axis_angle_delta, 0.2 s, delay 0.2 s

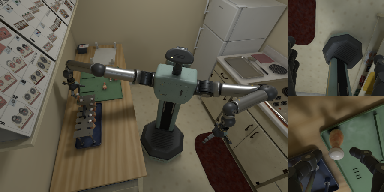R 191 -832 101, 0 0 -100, -99 -10 0, 46, tips 0 -33 145, 23 102 129, 0 31 146, -23 103 129. L 355 340 131, 0 1 -100, 48 -88 -1, 126, tips 0 76 145, 23 -74 147, 0 -74 147, -23 -74 147. Base. Camera 953 -29 1106, -66 -16 -74, -24 97 1

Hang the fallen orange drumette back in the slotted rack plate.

right position: -0.1 -0.2 0.1; rotation: 0.21 0.13 -0.97 0.1; gripper: 2.9; thumb: 0.0 1.0 0.0; index: 0.0 0.0 0.0; middle: 0.0 -1.0 0.0; ring: 0.0 -0.1 0.0
left position: 0.0 0.0 0.0; rotation: 0.16 -0.98 -0.12 0.1
base: 0.0 0.0 0.0
